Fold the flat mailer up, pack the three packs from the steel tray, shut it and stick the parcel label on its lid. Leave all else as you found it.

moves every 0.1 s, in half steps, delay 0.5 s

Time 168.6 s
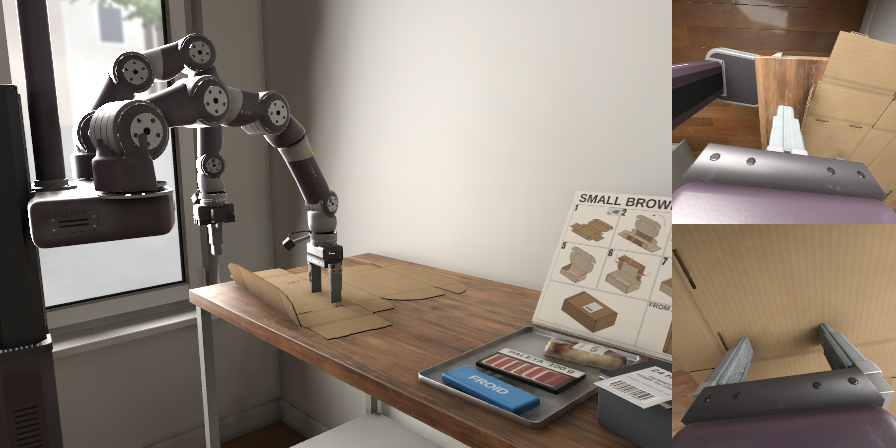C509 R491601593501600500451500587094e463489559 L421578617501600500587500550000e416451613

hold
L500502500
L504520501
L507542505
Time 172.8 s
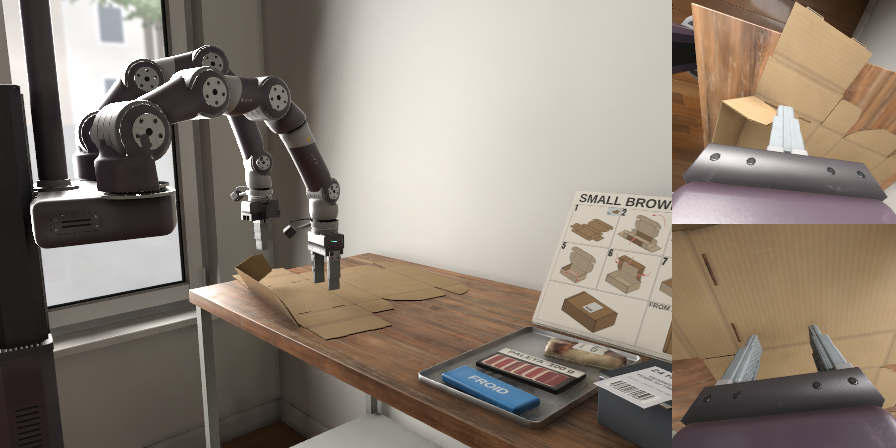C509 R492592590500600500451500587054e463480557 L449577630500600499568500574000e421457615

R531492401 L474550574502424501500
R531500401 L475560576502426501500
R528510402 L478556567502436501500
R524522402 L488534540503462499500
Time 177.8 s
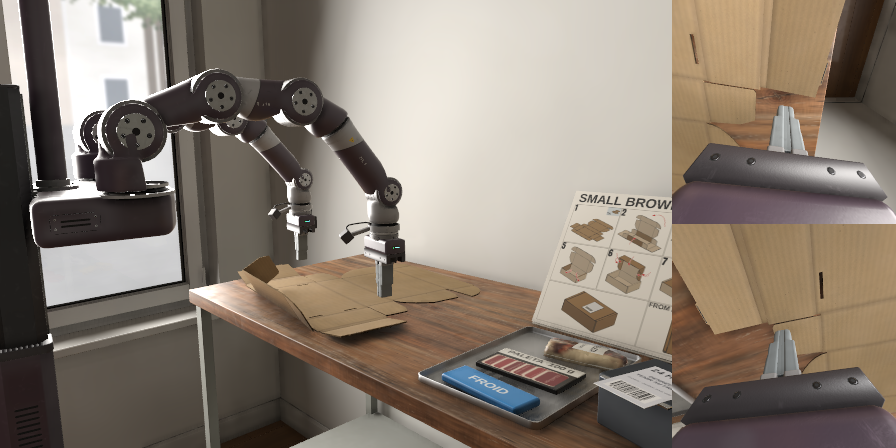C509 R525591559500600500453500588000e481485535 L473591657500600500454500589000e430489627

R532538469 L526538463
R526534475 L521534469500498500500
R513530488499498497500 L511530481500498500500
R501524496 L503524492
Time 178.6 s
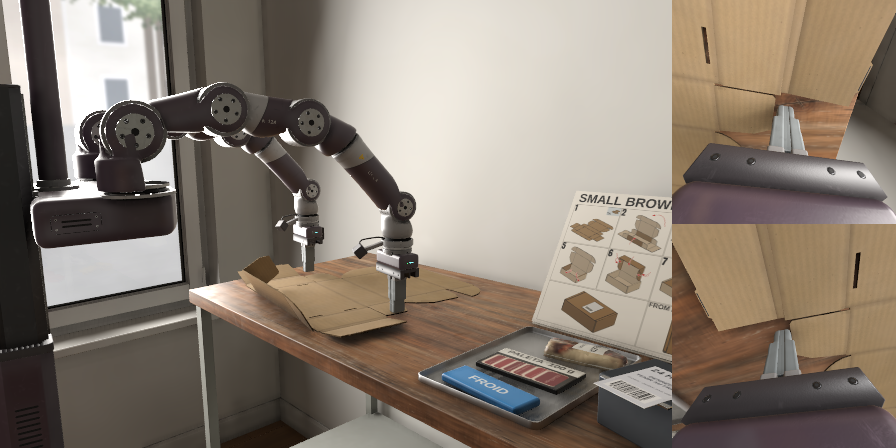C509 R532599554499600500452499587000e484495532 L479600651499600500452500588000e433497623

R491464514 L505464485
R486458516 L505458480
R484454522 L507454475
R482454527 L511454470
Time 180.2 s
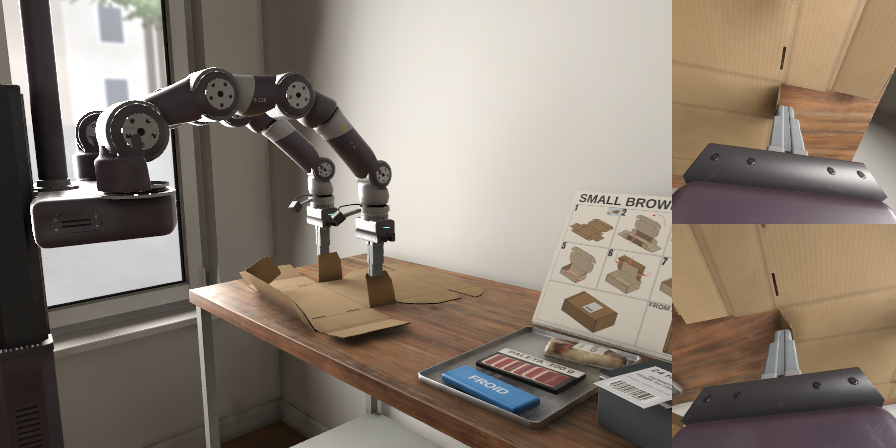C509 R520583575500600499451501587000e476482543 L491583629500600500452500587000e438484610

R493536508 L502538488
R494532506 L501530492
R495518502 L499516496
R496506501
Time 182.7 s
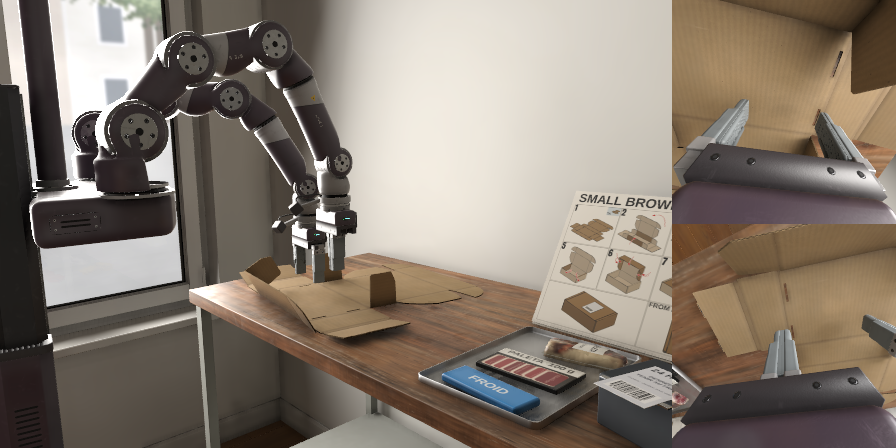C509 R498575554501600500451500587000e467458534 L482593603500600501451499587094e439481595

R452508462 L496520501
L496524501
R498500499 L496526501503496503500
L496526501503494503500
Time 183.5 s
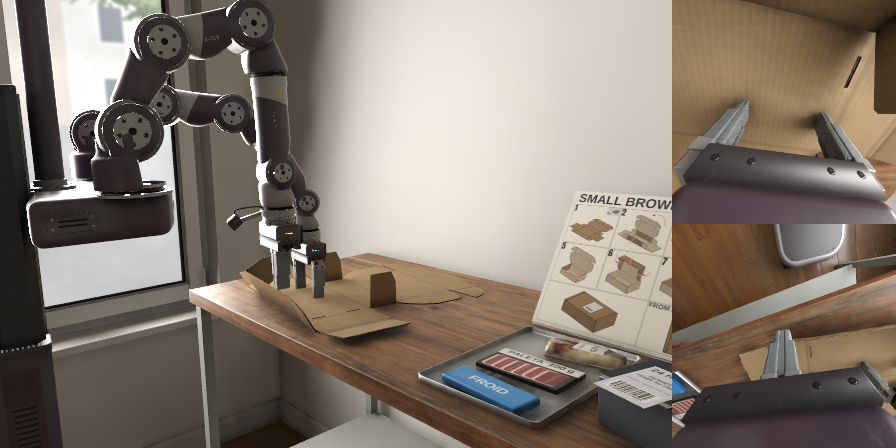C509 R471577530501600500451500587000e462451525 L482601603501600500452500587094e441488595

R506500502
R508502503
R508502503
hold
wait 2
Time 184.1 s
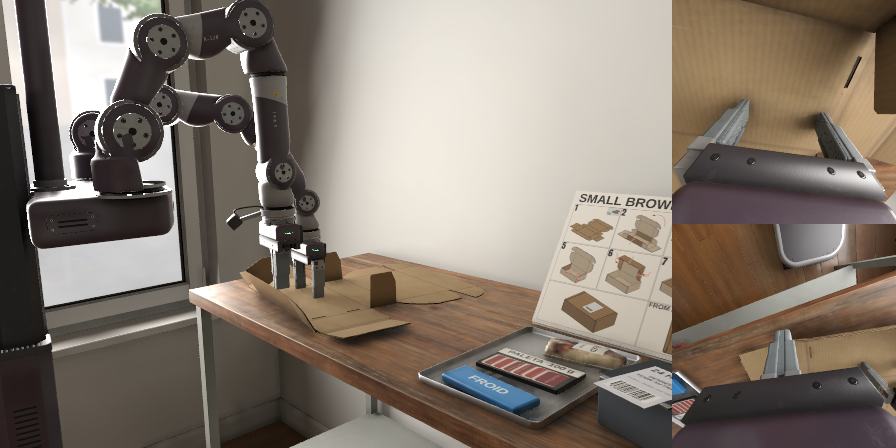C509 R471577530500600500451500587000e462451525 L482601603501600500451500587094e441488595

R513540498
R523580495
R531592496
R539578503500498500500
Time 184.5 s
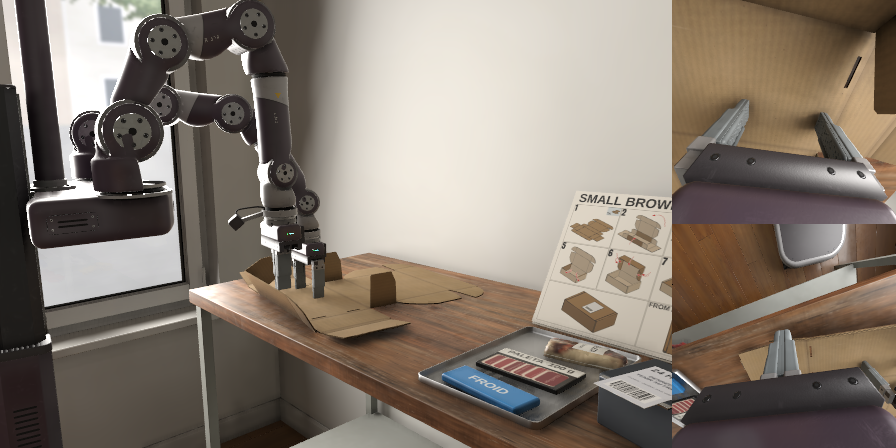C509 R472577530500600500451500587000e462452525 L482601603501600500451500587094e441488595

R550556515e524560504 Le506522496
R563540531
R564526542 L494526500503496503500
R560510547
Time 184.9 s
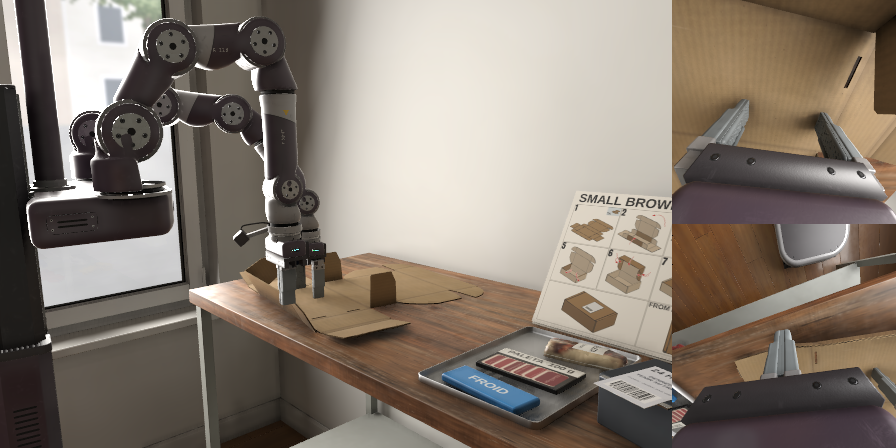C509 R475588530500600500451500587000e466459526 L482601603501600500451500587094e441488595

R545504554
R530500564
R514498569
R501498570
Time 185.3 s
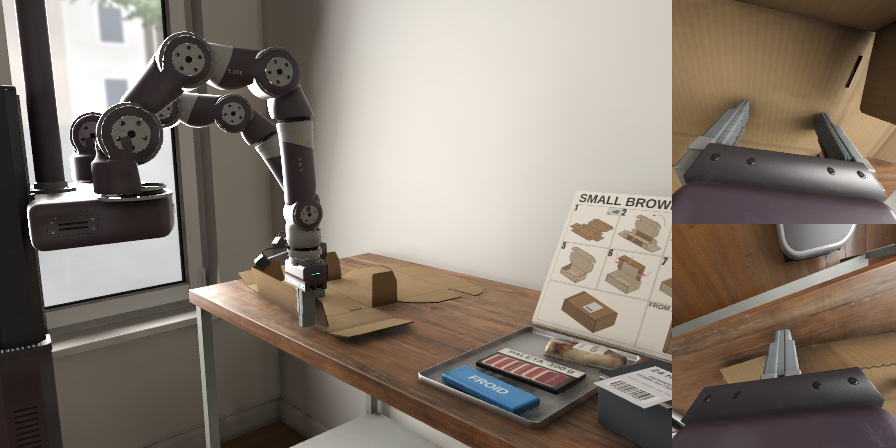C509 R485598534500600500450500587000e472472527 L482601603501600500450500587093e441488595

R483500566502500501500
R467500556
R459500543
R458500530
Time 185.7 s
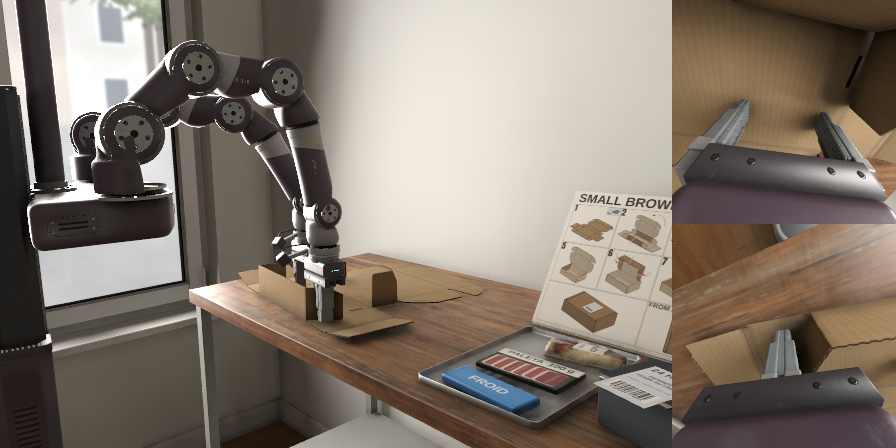C509 R493599545500600500450500587000e473476533 L482601603501600500450500587093e441488595

R460500518
R465500509
R480500503
hold
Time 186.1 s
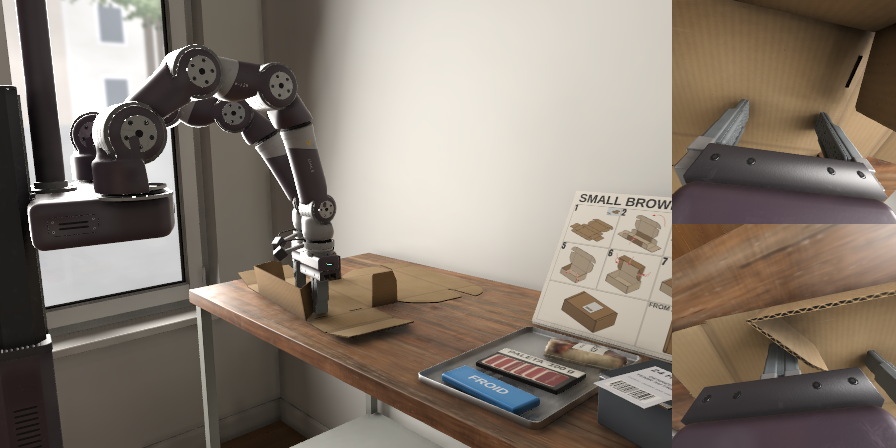C509 R488599558500600500450500587000e469477541 L482601603501600500450500587093e441488595

hold
hold
hold
hold
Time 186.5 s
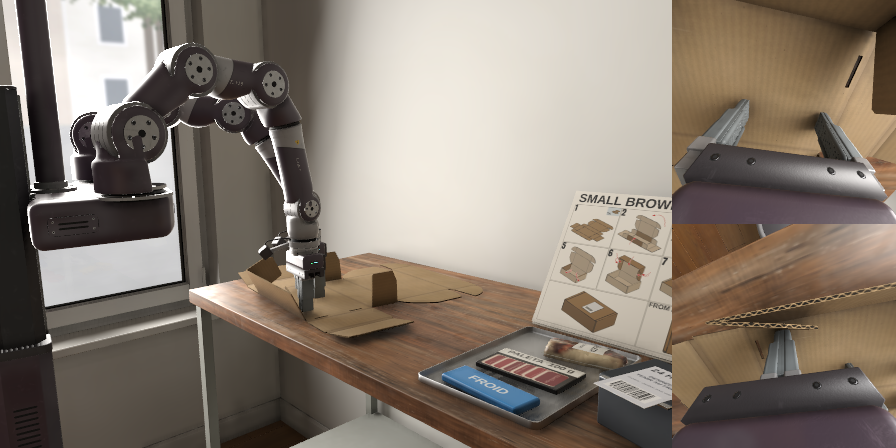C509 R480599561500600500450500587000e465476546 L482601603501600500450500587093e441488595

R500502500
hold
hold
R500500500
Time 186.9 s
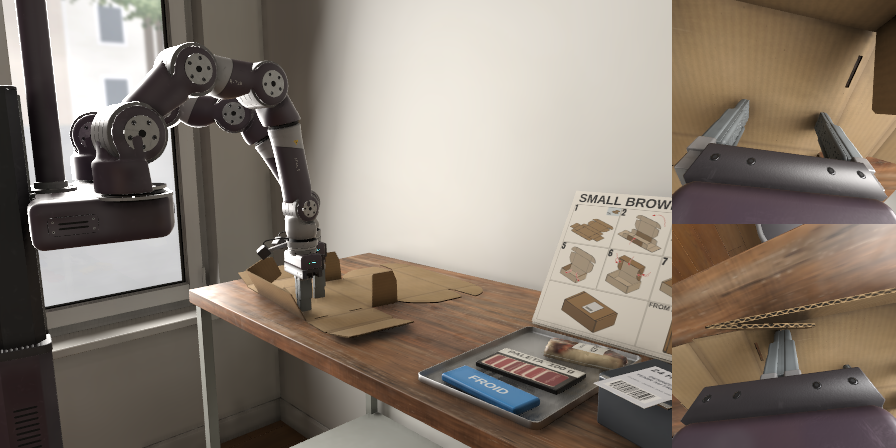C509 R480599561500600500450500587000e464476546 L482601603501600500450500587093e441488595

hold
R505500498
R531496490
R558486480498500499500
R559458470
R546428465
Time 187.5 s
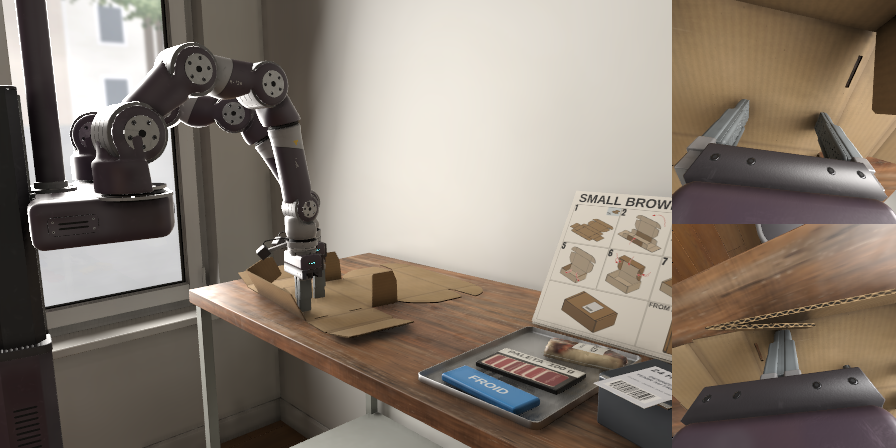C509 R480599561500600500450500587000e464476546 L482601603501600500450500587093e441488595

R530408470
R525404483501500498500
R543426509505500491500
R568456535508500484500
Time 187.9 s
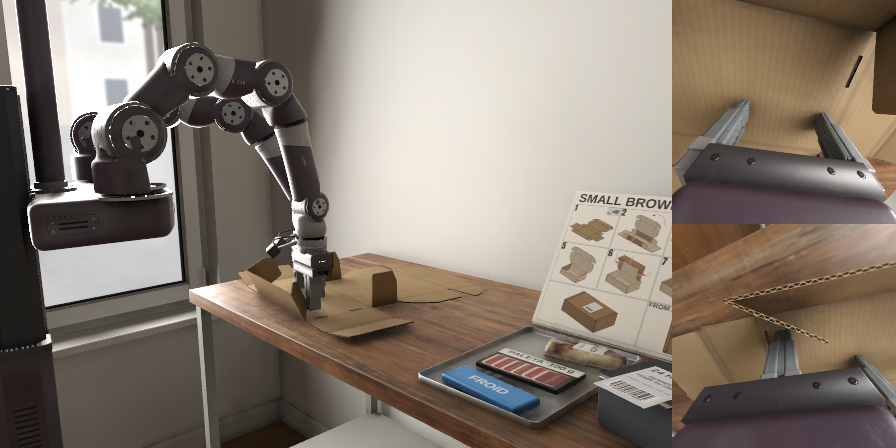C509 R487597558500600500450500587000e467476543 L482601603501600500450500587093e441488595

R589480553510500478500
R597492562512500477500
R601498563511500481500
R601500561509500486500
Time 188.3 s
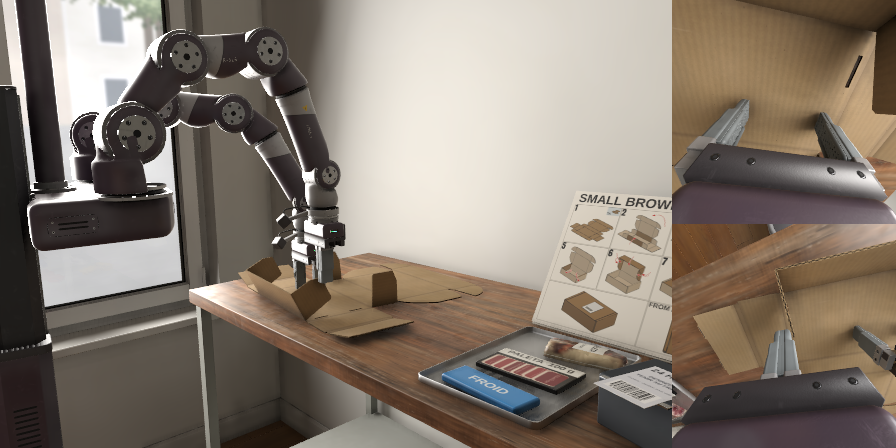C509 R494578553502600501450500587000e466462535 L482601603501600500450500587093e441488595

R600504559505500491500
R597510556
R584522549
R567534539
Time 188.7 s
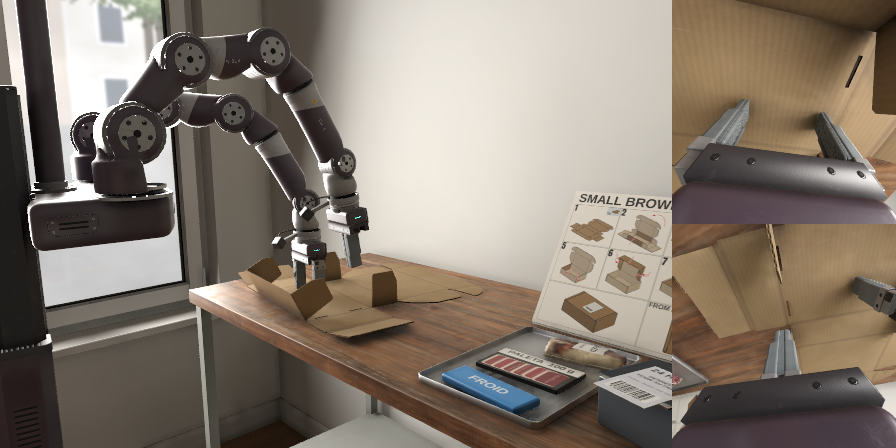C509 R512574564516598509450500587000e467462536 L482601603501600500450500587093e441488595

R539556522
R516572508
R500574500
R494558498
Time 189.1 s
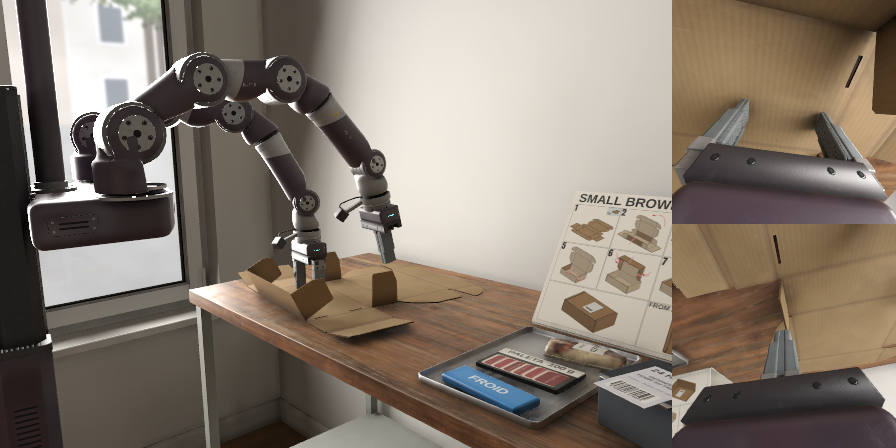C509 R532576576520597511450500587000e474475540 L482601603501600500450500587093e441488595

R487526495
R479496488
R471480486499500504500
R468474482
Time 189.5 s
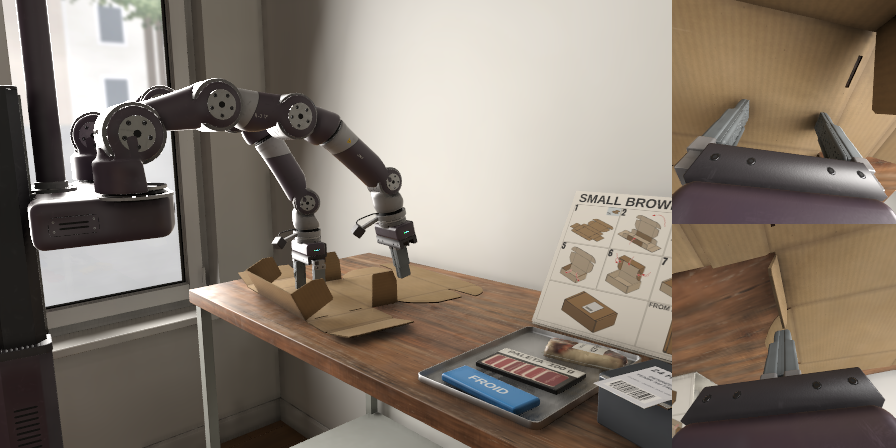C509 R539587580520597511450500587000e478492542 L482601603501600500450500587093e441488595

R464470481
R459468477496500505500
R452470474
R450472474496500505500
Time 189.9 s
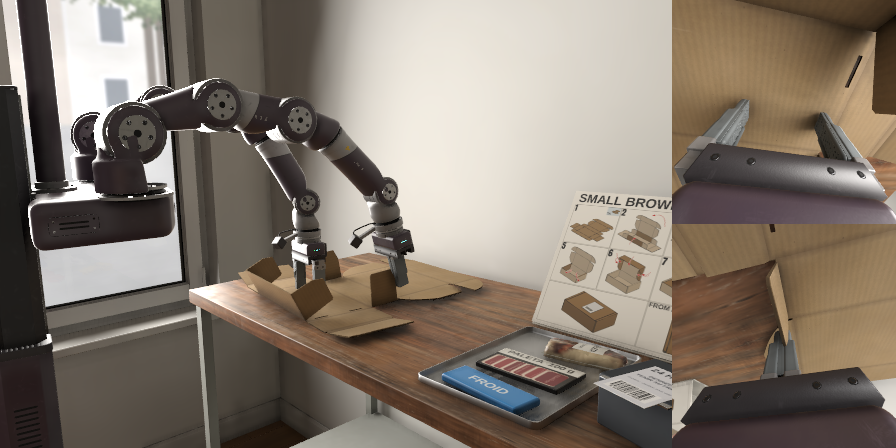C509 R537590579522597512450500587000e478494542 L482601603501600500450500587093e441488595

R446478472498500506500
R447482471498500506500
R445492470495500507500
R448500473
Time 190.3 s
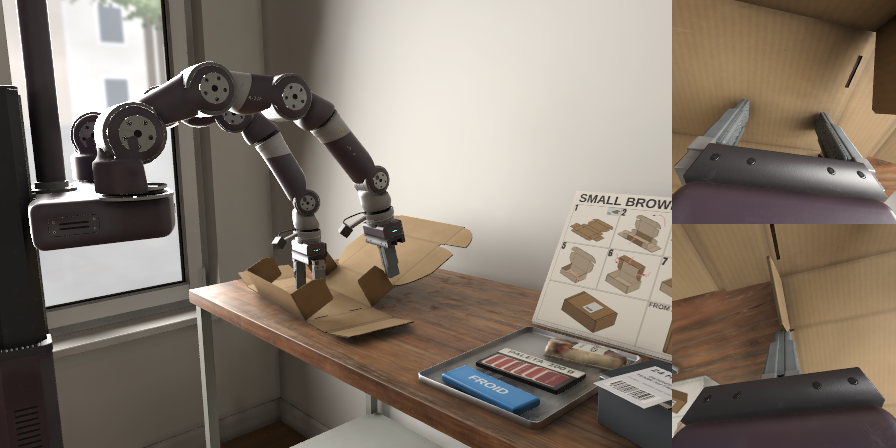C509 R529582574520597511451500587000e475480540 L482601603501600500450500587093e441488595

R453508477
R461512480499500504500
R466516484498500506500
R471518487
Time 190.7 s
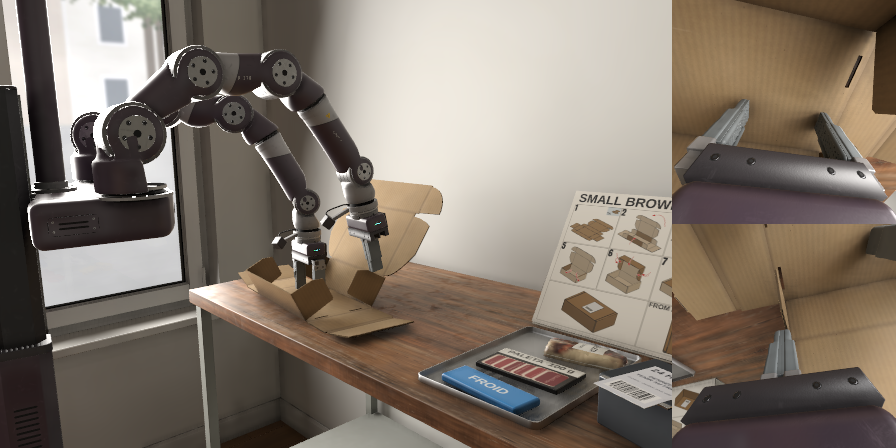C509 R520578569519598510451500587000e472472539 L482601603501600500450500587093e441488595

R475518491
R479516493
R488512498
hold
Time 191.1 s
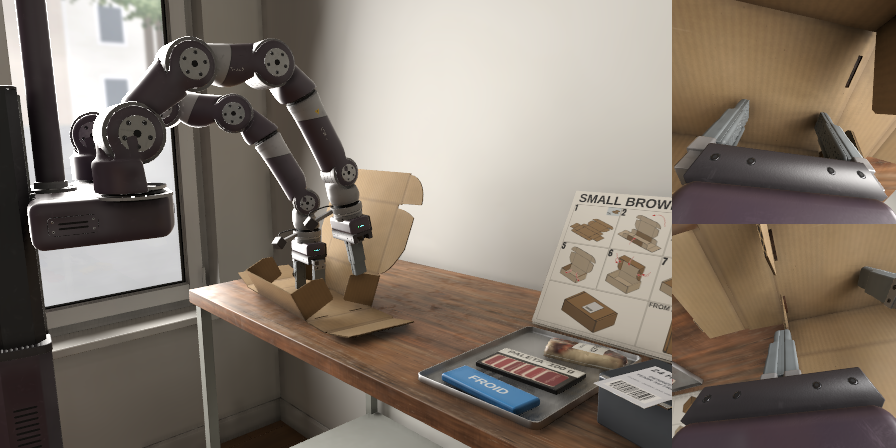C509 R511580565517598509451500587000e469467537 L482601603501600500450500587093e441488595

hold
hold
L491482495501498503485
L489438490501502503500
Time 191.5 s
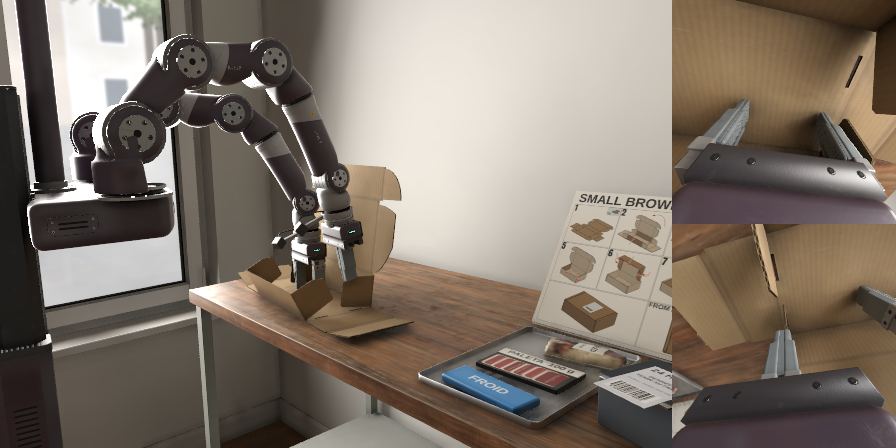C509 R506582563516598509451500587000e468467537 L482601603501600500450500587093e441488595

L491402490500514500500
L480394491500530500500
L470402494500548500500
R500508500497500501500 L466418499499562502500
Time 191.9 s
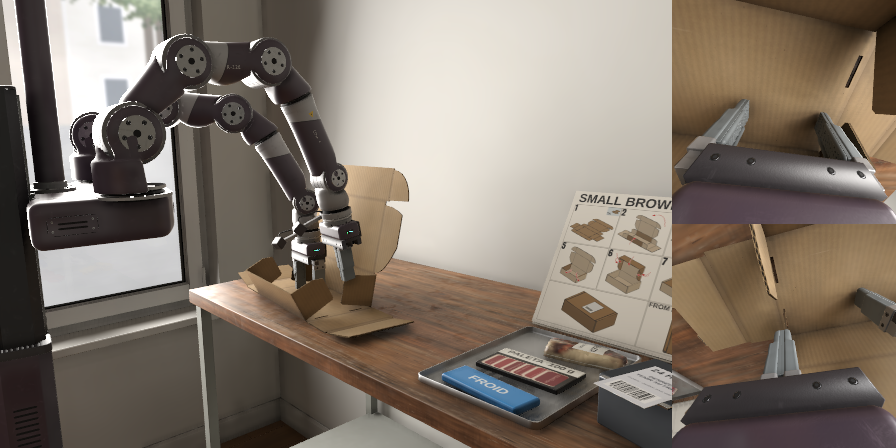C509 R505582563516598509451500587000e467466537 L482601603501600500450500587093e441488595

L464452506499566502500
L464482513499568502500
L463498514499568502500
L465500515499568502500e493484513
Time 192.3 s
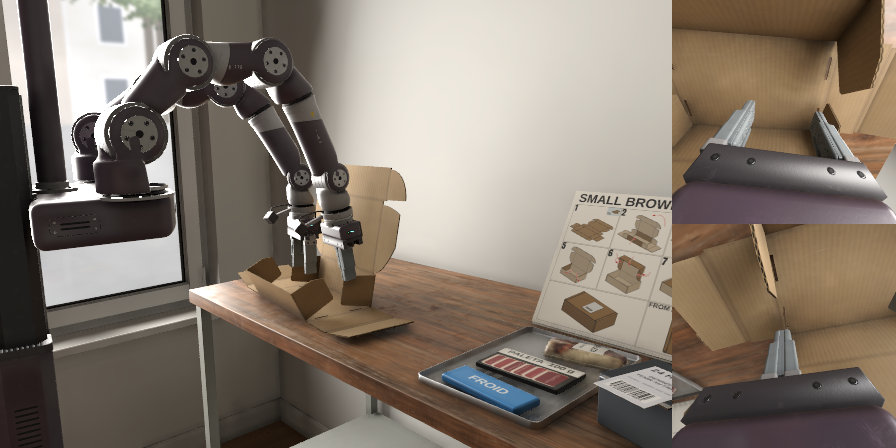C509 R506582563515598509451500587000e467466537 L478583601501600500464500593078e437473594

Re505506504 L465500515502568501500e493482513
L464500517502568501500
L462502516500566500500
L465500515500566500500
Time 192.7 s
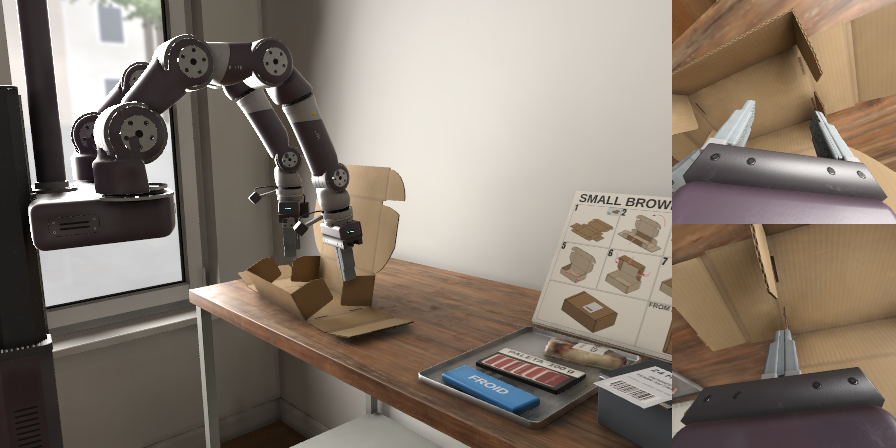C509 R506582563515599508451500587000e467466538 L471574602501600500511500599078e431461594

L467502514500564500500
L470508513500556500500
L479520512500536500500
L492528512
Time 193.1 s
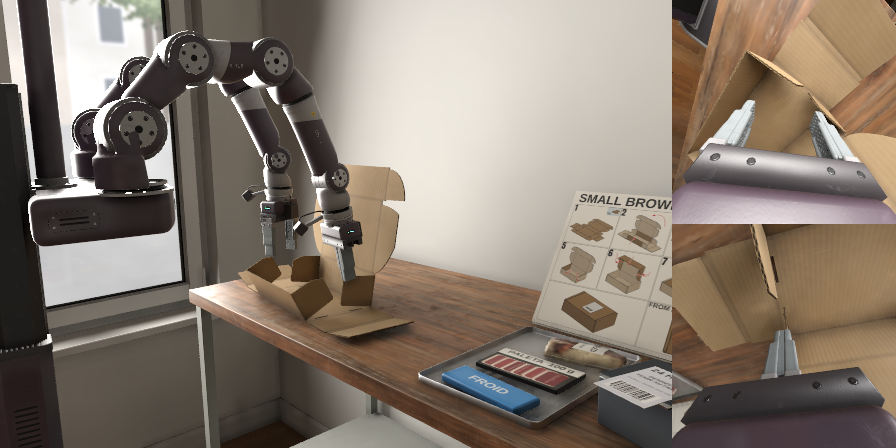C509 R506582563515599508451500587000e468466538 L464575605500600500556500583078e430458597

L512522515
L529510519500500500500
L536506519
L534508518
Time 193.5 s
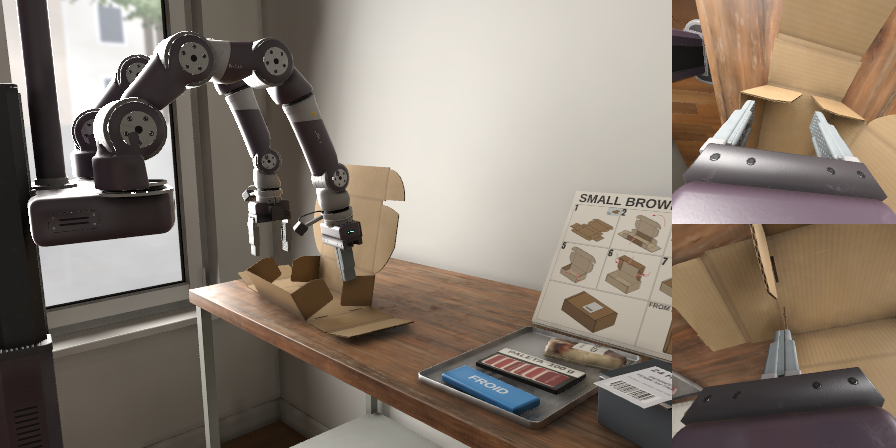C509 R506582563515599508451500587000e468466538 L457576608501600500585499552078e427456599

L528512516
L523512512502500501480
L516512508
L509512503
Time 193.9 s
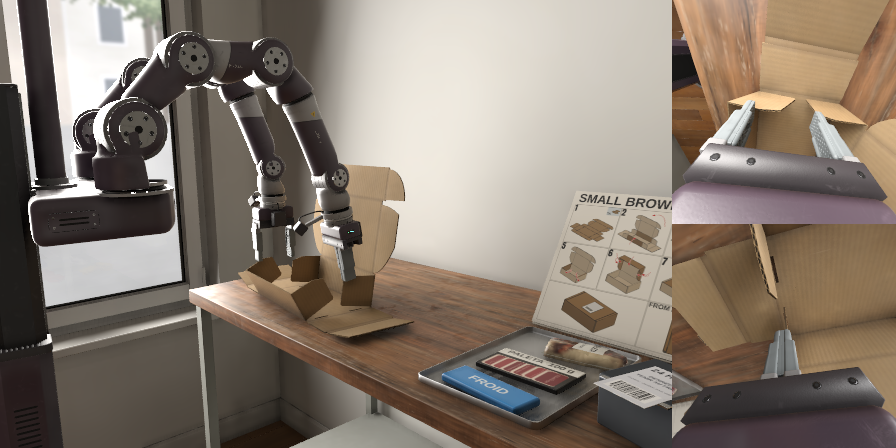C509 R506582563515599508451500587000e468466538 L461580612500600500587500549078e429461602

L504514501
R502500501 L501520503
R501482496
R502462488499500504500
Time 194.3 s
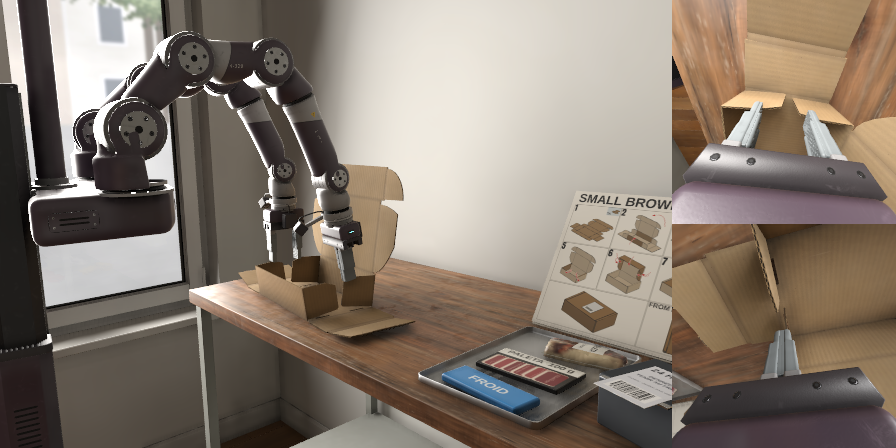C509 R506582563515599508451500587000e468466538 L466582615499600500587500549058e432465604

R510464461497500508500
R511484427493500513500
R511496404490500516500 L498518499497500501500
R511500398490500516500
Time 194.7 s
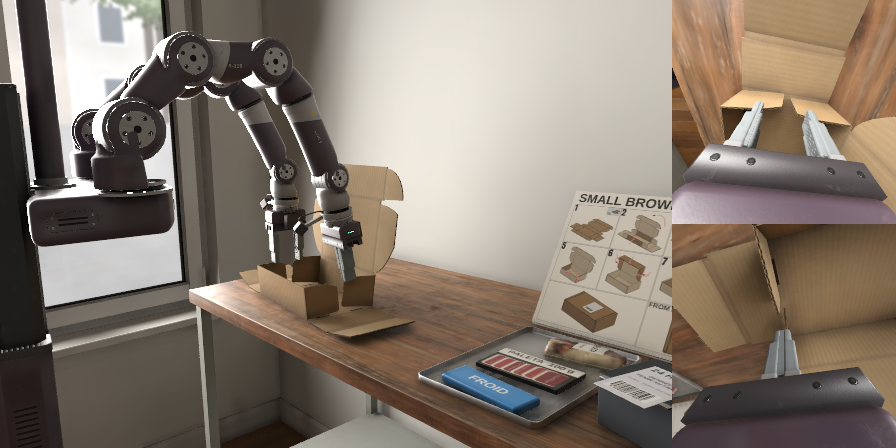C509 R505581562515599508451501587000e468466537 L467582615500600501587499549057e432466604

R513504398492500512500
R512512400492500510500
R509520402
R509528403
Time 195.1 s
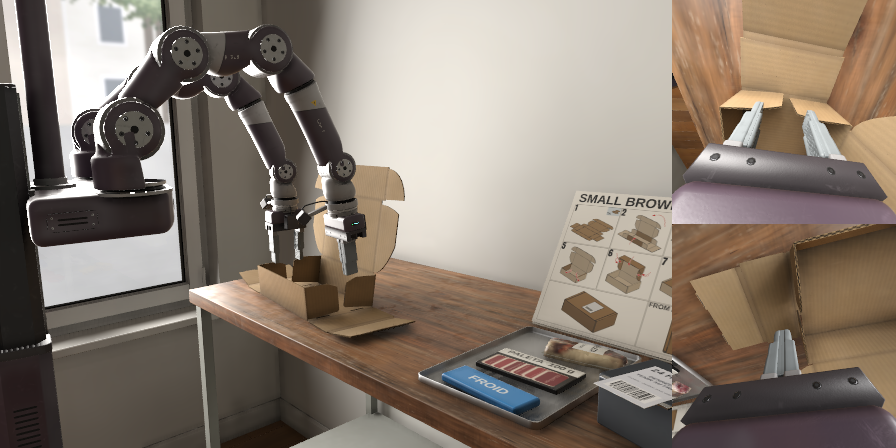C509 R507577552509599505450500587000e469462532 L467582615501600501587499549057e432466604

R507536407499500502500
R507544415
R502562439505500504500
R498574465509500505500
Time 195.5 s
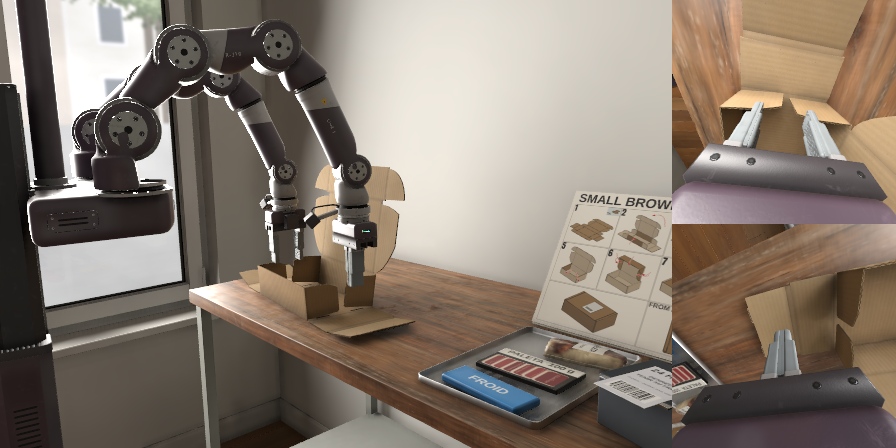C509 R509578531500600500450500587000e474462521 L467582615501600501587498549057e432466604

R496554486508500503500
hold
hold
R501498503
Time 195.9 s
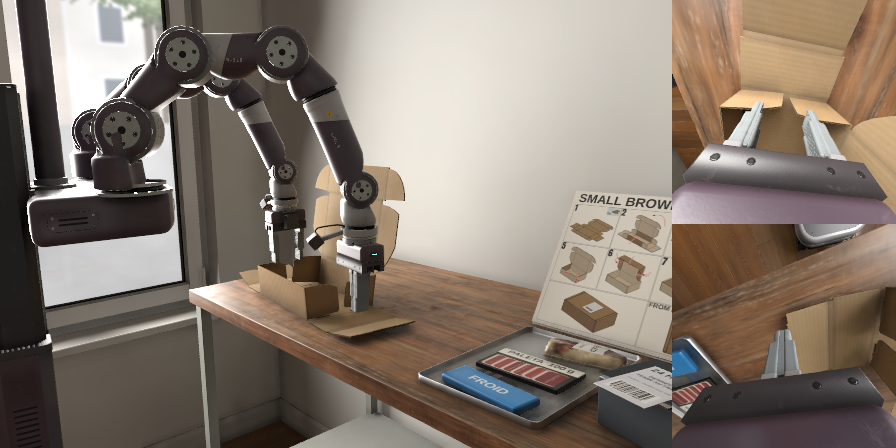C509 R510586512499600501450498587000e478466509 L467582615501600501587498550057e432466604

hold
hold
hold
hold
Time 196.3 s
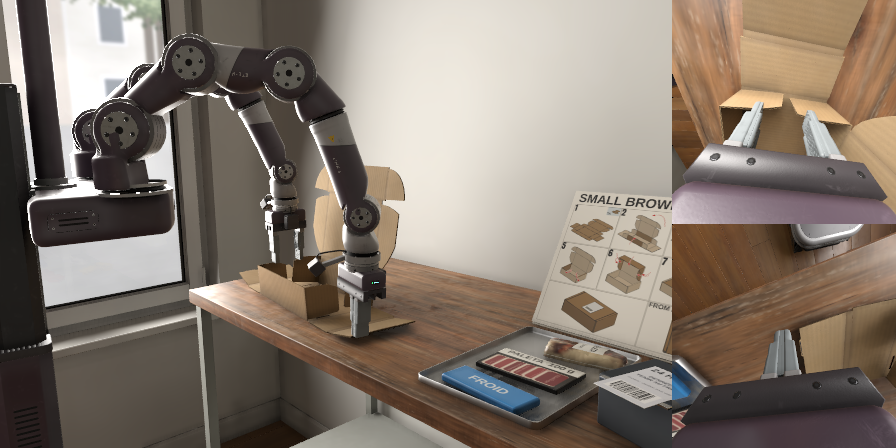C509 R510595509496600506450493587000e482475504 L467582615501600501587498550057e432466604

R499498504
hold
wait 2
R507520515510498508500
R513536528522498514500
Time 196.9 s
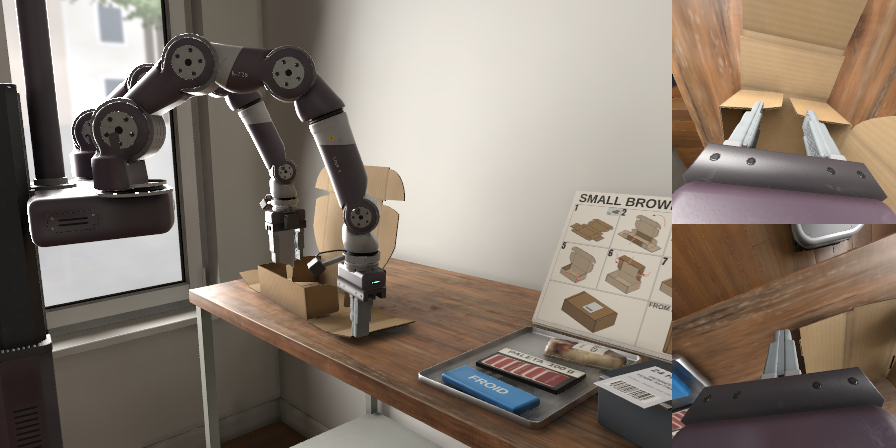C509 R510595509497600506450493587000e482475504 L467582615501600501587498550057e432466604

R507524534528498516500
R495494532527500514510
R489462530520500509509
R484440533514500507525 L494520500
R481424536509500505500
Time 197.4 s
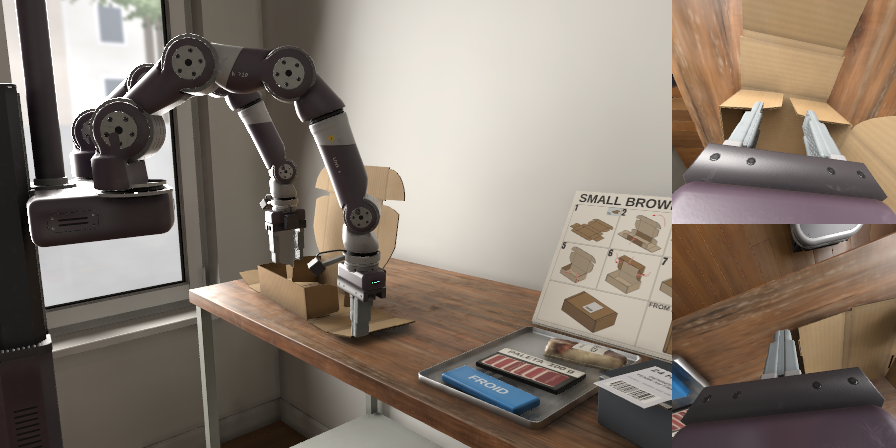C509 R510596510495600508450491586000e483477504 L467582615501600501587498549057e432466604

R475420542506500502540
R465430556504500501530
R459444568501500503536
R454466577
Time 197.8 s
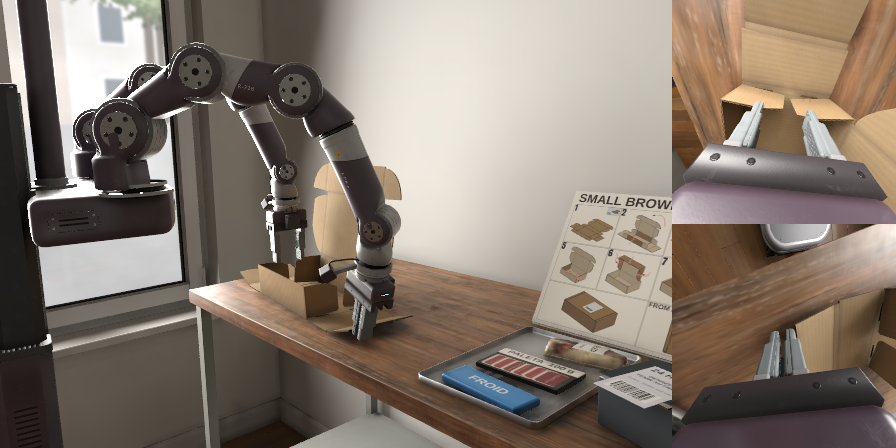C509 R510596516485596525452471582007e484481501 L468582615501600501587498549057e432466604

R453488579503500503510
R457504574505500504500
R462512565505498504500
R467516556505498504500
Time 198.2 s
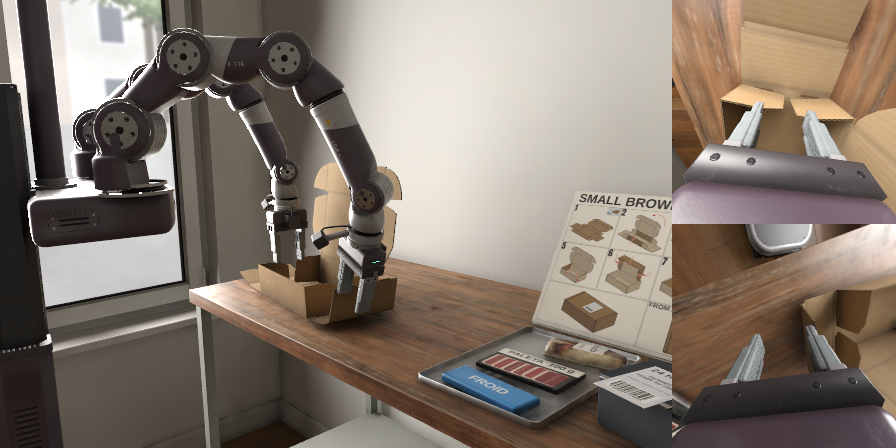C509 R506581524483594529452466581060e479468504 L468583615501600501587499549057e432467604

R470518549505500504490
R472516543502500501500
R475510540498498499488
R476504538490498499500
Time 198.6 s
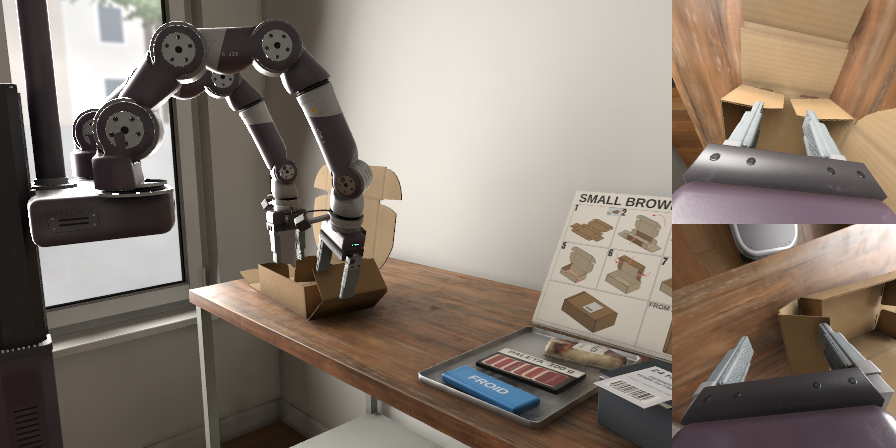C509 R496578541482593531453464581093e474464516 L468583615501600501587498549057e432466604

R479506535483500500492
R482512526475498504500
R488522515469498508491
R497534503465496509500
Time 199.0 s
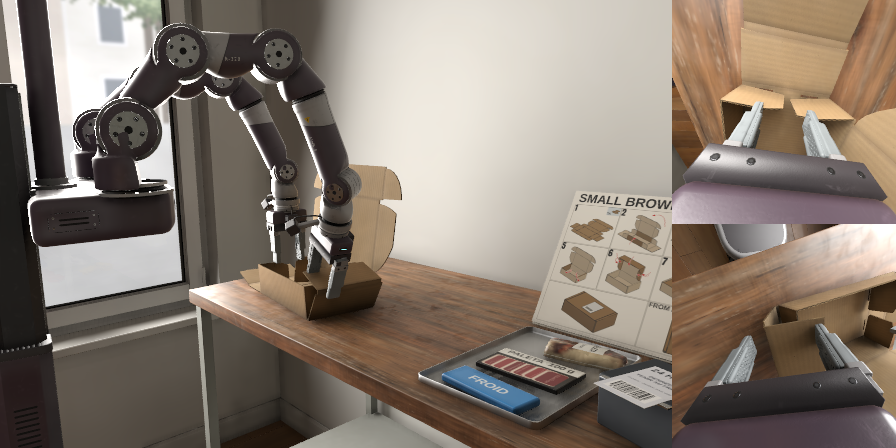C509 R491581549480592533454461580083e473466520 L468583615501600501587499549057e432466604

R504542495462496510488
R508540488462494510500
R510536484463494508485
R510530482470494506500
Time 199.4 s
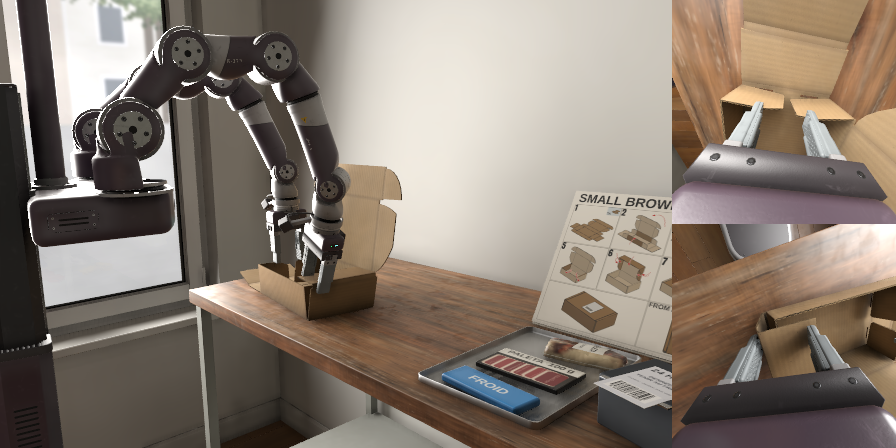C509 R486582556479595523453470583063e471466529 L468583615501600501587498549057e432466604

R510526484480496508493
R507526487490498505500
R504526489
R503522491
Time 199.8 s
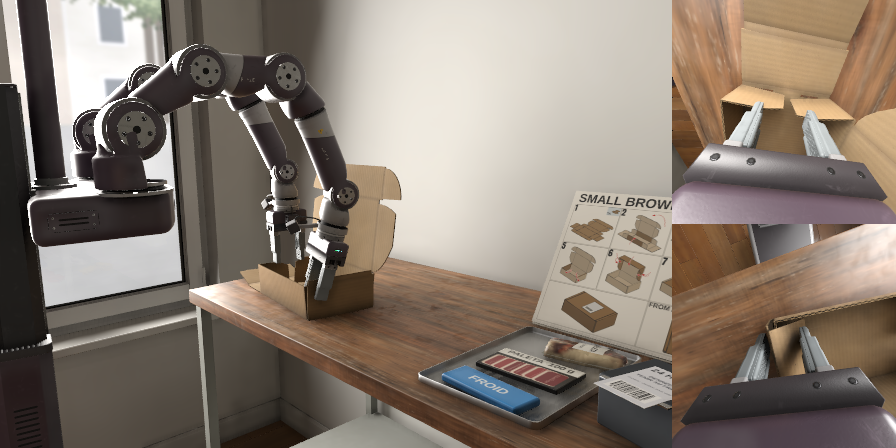C509 R487591555471595494451491587030e474478540 L468583615501600501587499549057e432466604

R503520492
R503524492
R501528490499500502477
hold
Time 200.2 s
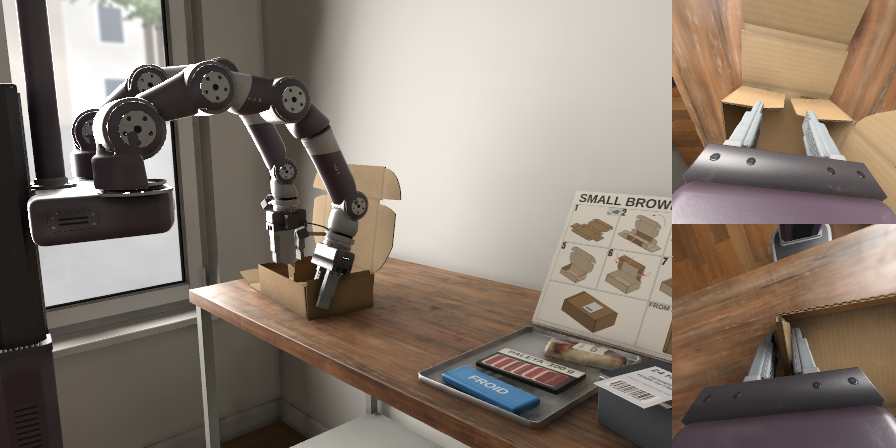C509 R488596554467593481449500586023e476486543 L468583616501600500587499549056e432467604

R495522485495500509500
hold
hold
hold
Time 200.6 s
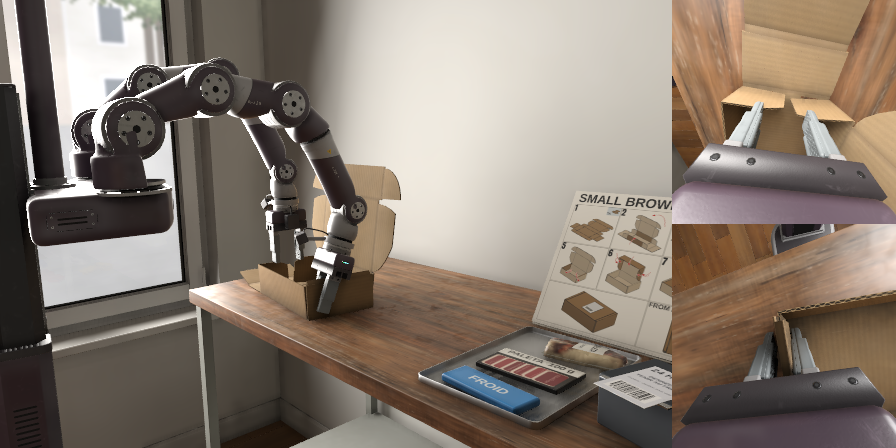C509 R489598554470594482449500586022e476486543 L468582616501600500587499549056e432467604

R493522491497500509508
R489522496
hold
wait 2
R489520496497502509508
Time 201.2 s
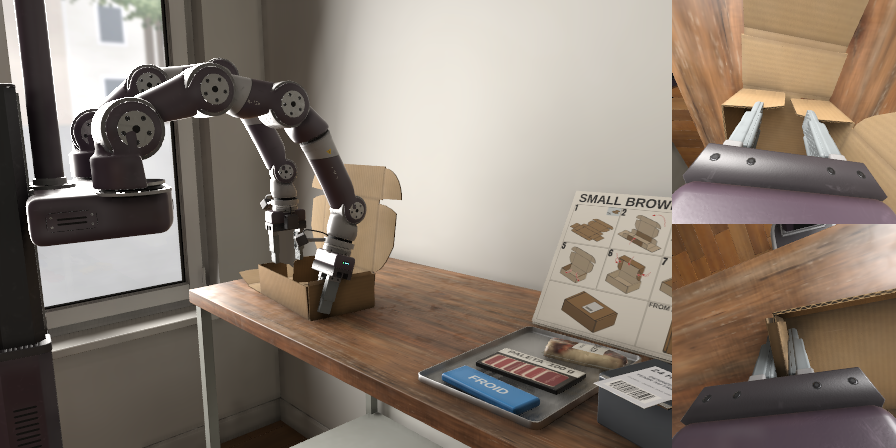C509 R489598554471594482449501586015e476486543 L467583616501600500587499549057e432467604

hold
hold
hold
hold
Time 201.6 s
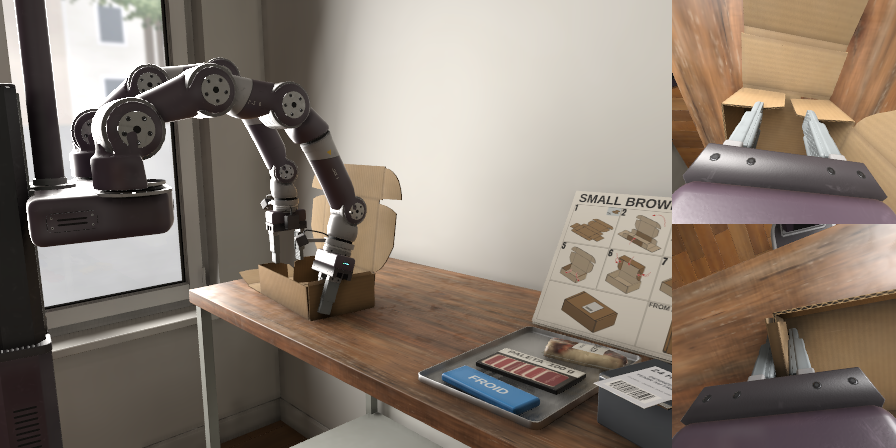C509 R489598554471594482448501586016e475487543 L468583615501600501587499549057e433467604

R501500503500500500500
hold
hold
R499502502
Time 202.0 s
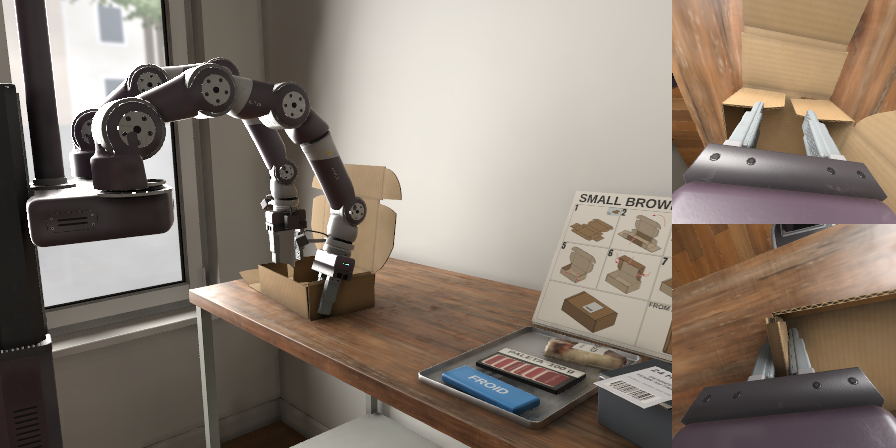C509 R489598554471594482448501586017e475487543 L468583615501600501587499549056e432467604

hold
R499500502500500500500
hold
hold
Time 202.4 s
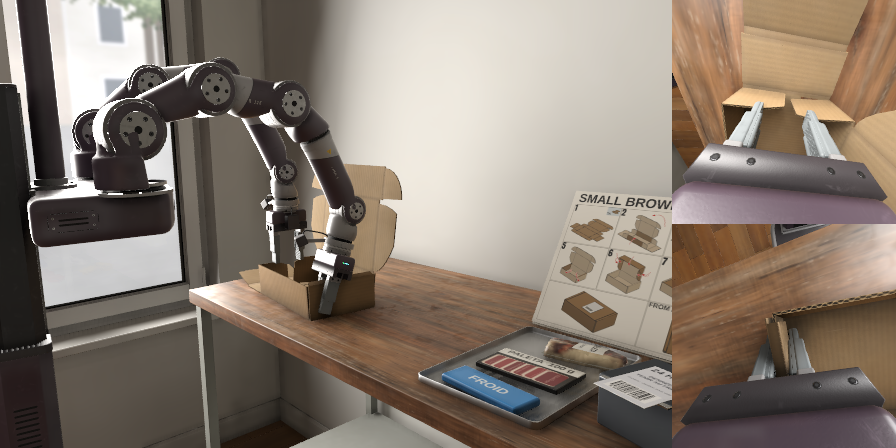C509 R490598554472595482448501586016e475486543 L468583615501600501587499549057e432467604

hold
R499500502500500500500
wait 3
R499500502500500500510
R499500502500500500508
